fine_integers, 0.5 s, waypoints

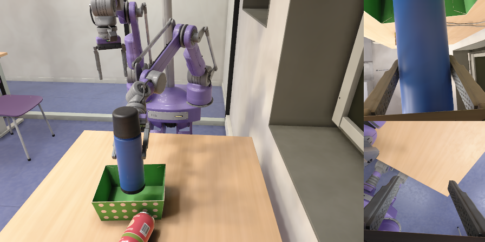R 440 -140 328, 0 1 -100, 43 -90 -1, 80. L 753 -9 192, 91 6 -42, -7 100 -1, 73. Camera 1368 196 634, -88 -7 -47, -8 100 0
44012,-13959,32833,-30573,-6898,34,8000,75303,-940,19223,-791,20027,410,7268

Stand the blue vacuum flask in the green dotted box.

43963,-13954,32845,-30574,-6898,34,8000,75236,-948,13335,-791,20044,409,6279
